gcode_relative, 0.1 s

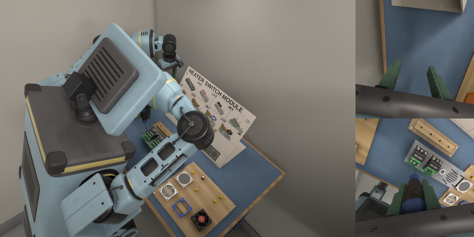R 328 64 212, -2 -3 -100, 78 -62 0, 29. L 600 317 126, 1 0 -100, -100 0 -1, 51. Base. Camera 79 -553 973, 36 53 -76, 85 -53 4

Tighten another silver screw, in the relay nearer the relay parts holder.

T1 G91 G1 X0.8 Y0.6 Z0.8 A-0.1 B0.0 C12.4 S0.0
